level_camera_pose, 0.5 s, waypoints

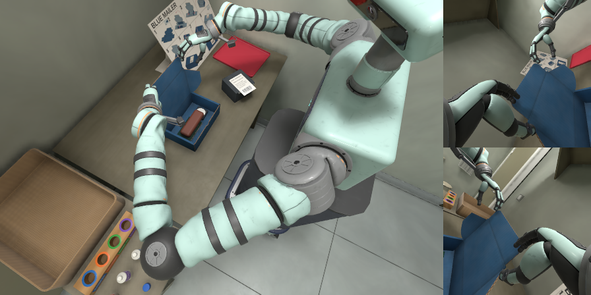R -93 560 628, -37 90 -23, -86 -43 -29, 49, tips 14 8 104, 18 69 106, 3 69 105. L -190 560 426, -10 89 45, 27 46 -85, 55, tips 13 -5 104, 18 -73 105, 3 -73 106. Base. Camera 1574, 4 91 42, 100 -5 0
R477640407463590477414457471049t500500500i500500500m500500500 L452640356490589545527546415055t500500500i500500500m500500500 B500500500

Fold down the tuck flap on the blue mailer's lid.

R472628407471593477404471501054t499498501i500503500m500504500 L453632366468584543552554434059t500502500i500499500m500499500
